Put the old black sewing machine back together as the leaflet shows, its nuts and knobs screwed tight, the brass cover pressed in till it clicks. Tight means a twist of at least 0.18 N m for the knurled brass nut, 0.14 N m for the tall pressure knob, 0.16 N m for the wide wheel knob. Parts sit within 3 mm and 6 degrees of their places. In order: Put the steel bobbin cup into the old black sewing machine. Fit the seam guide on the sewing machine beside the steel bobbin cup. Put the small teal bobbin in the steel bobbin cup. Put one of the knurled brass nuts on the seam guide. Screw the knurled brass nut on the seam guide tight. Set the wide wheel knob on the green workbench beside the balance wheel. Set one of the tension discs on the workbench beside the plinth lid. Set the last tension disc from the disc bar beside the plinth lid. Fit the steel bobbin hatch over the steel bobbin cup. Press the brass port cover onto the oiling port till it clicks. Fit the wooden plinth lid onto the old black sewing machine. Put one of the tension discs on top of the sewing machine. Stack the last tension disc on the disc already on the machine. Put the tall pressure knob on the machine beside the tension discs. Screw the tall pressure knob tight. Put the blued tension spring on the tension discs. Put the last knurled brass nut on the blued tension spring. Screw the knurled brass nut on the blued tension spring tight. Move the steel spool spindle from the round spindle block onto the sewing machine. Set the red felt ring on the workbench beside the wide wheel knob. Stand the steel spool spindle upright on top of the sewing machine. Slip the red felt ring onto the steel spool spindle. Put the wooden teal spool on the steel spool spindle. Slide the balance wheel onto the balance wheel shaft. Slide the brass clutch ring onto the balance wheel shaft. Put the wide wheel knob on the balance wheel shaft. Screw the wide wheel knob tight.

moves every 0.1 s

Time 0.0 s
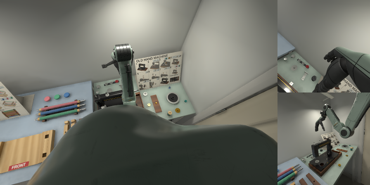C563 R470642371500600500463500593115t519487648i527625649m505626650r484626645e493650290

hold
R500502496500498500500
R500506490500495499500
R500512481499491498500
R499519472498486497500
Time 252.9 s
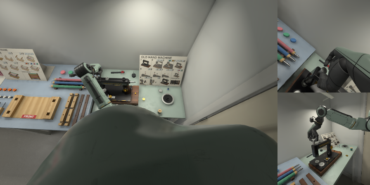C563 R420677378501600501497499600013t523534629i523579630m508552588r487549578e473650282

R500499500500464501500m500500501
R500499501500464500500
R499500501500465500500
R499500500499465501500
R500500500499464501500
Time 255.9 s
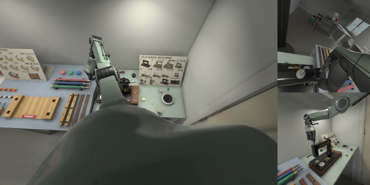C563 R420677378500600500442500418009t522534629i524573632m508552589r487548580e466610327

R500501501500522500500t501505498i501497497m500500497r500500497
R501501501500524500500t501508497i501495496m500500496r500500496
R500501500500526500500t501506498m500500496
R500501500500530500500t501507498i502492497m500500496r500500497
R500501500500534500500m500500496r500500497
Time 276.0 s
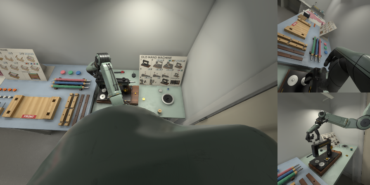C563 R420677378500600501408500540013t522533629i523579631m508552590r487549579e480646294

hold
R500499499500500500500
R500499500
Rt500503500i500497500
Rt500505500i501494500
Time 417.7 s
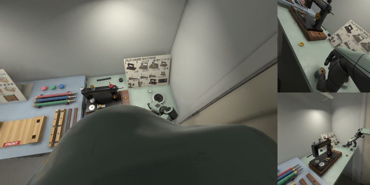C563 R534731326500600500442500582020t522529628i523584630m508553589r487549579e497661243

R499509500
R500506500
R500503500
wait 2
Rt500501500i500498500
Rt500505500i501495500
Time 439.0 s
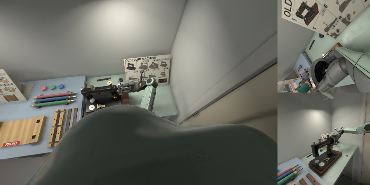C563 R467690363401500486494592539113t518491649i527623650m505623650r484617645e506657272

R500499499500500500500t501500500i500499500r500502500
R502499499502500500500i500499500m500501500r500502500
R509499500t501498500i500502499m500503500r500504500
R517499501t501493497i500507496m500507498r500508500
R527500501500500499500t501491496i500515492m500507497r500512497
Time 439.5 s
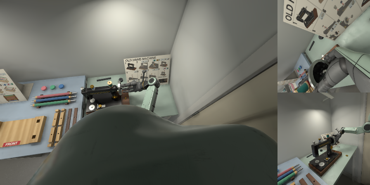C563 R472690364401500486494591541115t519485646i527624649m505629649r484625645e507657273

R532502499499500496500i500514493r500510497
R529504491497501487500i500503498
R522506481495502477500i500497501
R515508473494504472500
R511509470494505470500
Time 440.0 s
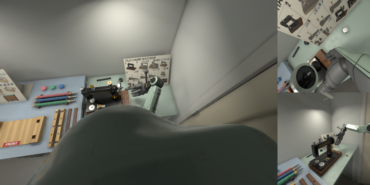C563 R486694355407534490529590533115t520482645i527631645m505632647r484632642e506658267

R509509469494506469500
R508510470494507469500
R508511470495508469500
R508511470496508469500
R508510470496508469500
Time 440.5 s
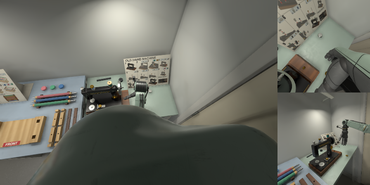C563 R492702339441580496579559517115t520481644i527631645m505632647r484632642e500661250

R509510470497508469500
R510511470498507469500
R511511471499506470500
R510508475500505475500
R508506481500503480500
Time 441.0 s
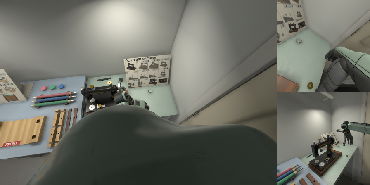C563 R500708324490600500599510505115t520481644i527631645m505632647r484632642e501661238

R506504488500502487500
R503502494500501493500
R501501497
hold
hold
R500500500
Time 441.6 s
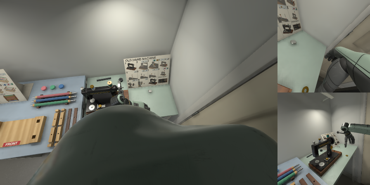C563 R502709322500600500600500504115t520481644i527631645m505632647r484632642e503660236

Rm500496500r500499500
Rt499502501i497498501m500471499r499488503
Rt500504502i495496502m501438480r500449495
Rt500505503i494495503m503432453r502422463
Rt500504502i496496502m503457449r503437443
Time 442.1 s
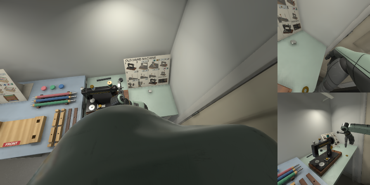C563 R502709322500600500600500504089t520485647i521627648m507559612r485560620e503660236

Rm502485467r503474447
Rr501496473
Rm500499496
Rt500505501m500500498
R498504499t500509501i499496501
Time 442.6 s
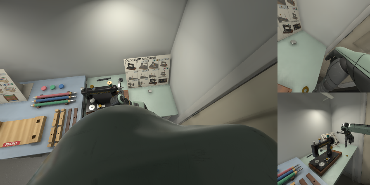C563 R502709322500600500600500504081t520488648i520625648m508552590r486548580e503660236

R494510498t500511501i499493502
R490517498t500511500i500490501
R488521498500498500500t500511500i500490500
R488523497501496500500t500511500i500490500
R488523497503495499500t500509498i500491500
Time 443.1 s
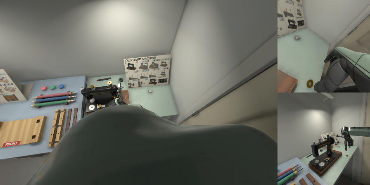C563 R496720320501600501600499508054t520508648i520609650m508552589r486548580e504660236

R488524497503495499500t500510492i500490498
R489524498502496499500t501511484i500490492
R490524500500500500500t502509483i501490487
R491523501498505501500t502507489i502491484
R494522501497506502500t501508496i502491489
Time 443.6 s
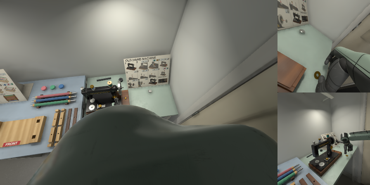C563 R491733320502600501600498507028t522524630i521590633m508552589r486548580e503661239

R497520501498505502500t500506499i501491495
R499515500i501497498
R499509500t500498499i501497499
R500504500t500498500i500498500
Rt500502500
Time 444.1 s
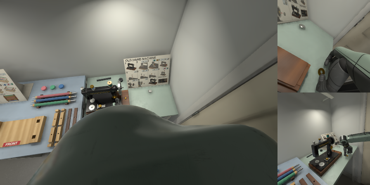C563 R490739320500600500600500504022t522527629i523583630m508552589r486548580e501661242

Rt500503499i500498499r500500499
Rt500500499i500499500
Rt500501500
Rt501504499i501495499m500500499r500500499
Rt500499500i500501500
Rt500500501i500501500m500500501r500500501
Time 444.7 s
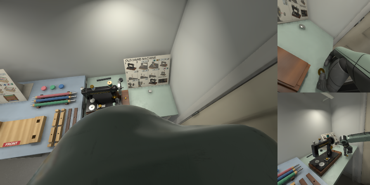C563 R490739320500600500600500504016t523531628i523580630m508552589r486548579e501661242

Rm500500501r500500501
R500504500t500501500
R500508500499501500500
R499509500
R499508500500500500500
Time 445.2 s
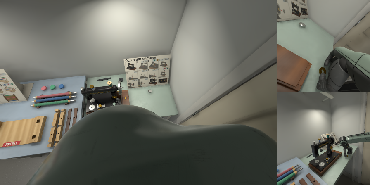C563 R490742320500600499600500503017t522531628i523582630m508552590r486548580e500661243

R500505500
hold
hold
hold
Rt500504500i500496500
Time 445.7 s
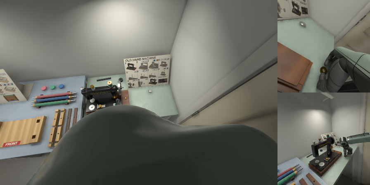C563 R490743320500600499600500504017t522531628i523582630m508552590r486548580e500661243

Rt500505500
Ri501496500
Ri501496500
Rt500497500i500500501
Rt500500499i500498499m500500499r500500499
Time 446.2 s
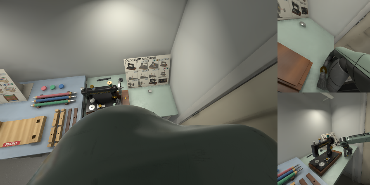C563 R490743320500600499600500504012t522533629i524577631m508552590r486548580e500661243

Rt500503498i500496498m500499496r500500496
Rt501506498i501494497
Ri501494498m500500496r500500496
Rt500506498i501493498m500500496r500500497
R500495500t500507497i501492497m500500496r500500497
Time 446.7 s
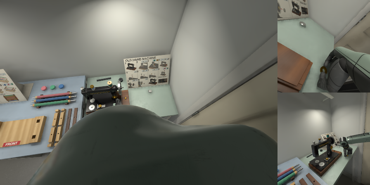C563 R490743320500600499600500504011t522534629i523577631m508552583r486548574e500661243

R500489500m500500496r500501497
R499480505506498501500
R497471511514496502500m500500496r500501497
R495467518516499509500
R493467526513502519500m500501497r500501497
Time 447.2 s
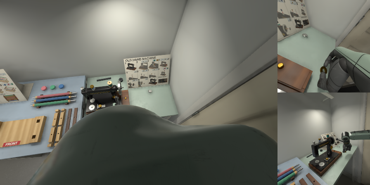C563 R488730326493599515600506507011t522534629i523577631m508552578r486550570e504660237

R493471528508502525500
R495476525503500526500
R496479522500498525500m500501499r500501499
R498481520500495524500
R499482520501493524500
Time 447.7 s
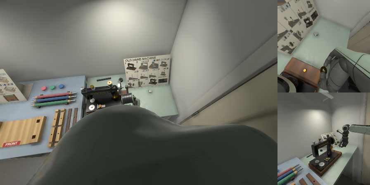C563 R484716339448583520586551509012t522534629i523577631m508554576r486551567e501660236

R500482520501492524500
R501481522502490524500
R501481523504488525500
R502480525505487526500
R502480525506486527500
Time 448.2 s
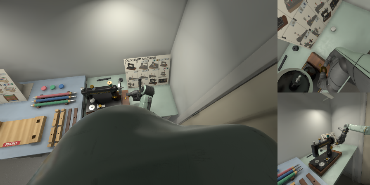C563 R482703352410544506544585529012t522534629i523577631m508554576r486551567e500661250

R502480525508486526500
R500481524509486525500
R496484522510487524500
R490487518509490519500
R482491509505493512500
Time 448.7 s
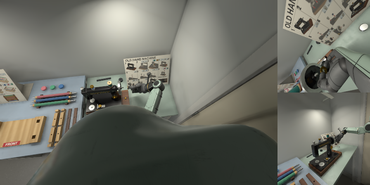C563 R479692363401504487497587549012t522534629i523577631m508554576r486551567e508657270

R480496502502497506500
R485499499501499502500
R492500499
hold
hold
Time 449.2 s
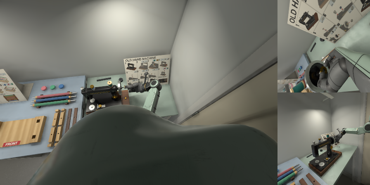C563 R474691363401500485493587550012t522534629i523577631m508554576r486551567e508657271

R500500500
hold
hold
hold
hold
R500500500
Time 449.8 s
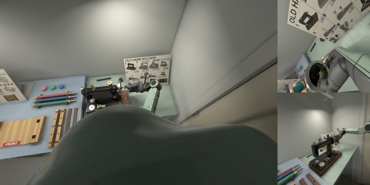C563 R474691363401500485493587550012t522534629i523577631m508554576r486551567e508657271

R498500499500501500500
R496500498
R494499498
R494499498
R495500499
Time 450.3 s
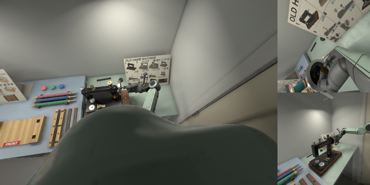C563 R472691362401500486493587550012t522534629i523577631m508554576r486551567e507658269

R495501499
R494500499
R494500499
R494500499
R494500499
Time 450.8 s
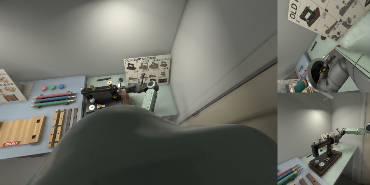C563 R469691362401500486493587550012t522534629i523577631m508554576r486551567e506658268

hold
hold
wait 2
Rt500504499i501496499
R499500500499500500500t500501500i500499500
R500500500t500499500i500501500
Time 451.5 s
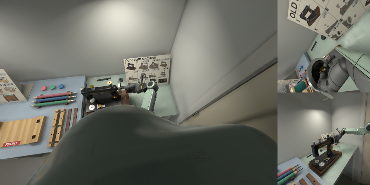C563 R468691362401500486493587549012t522534629i524577631m508554576r486551567e505658268

R501500500501500500500
R508500501t500498500i500502500
R518501503501500499500t500496500i499505500m500499505r500498504
R529506506504500493500t500493501i499508500m500499507r500497507
R536512508508499485500t500491500i499509500m500500507r500497508
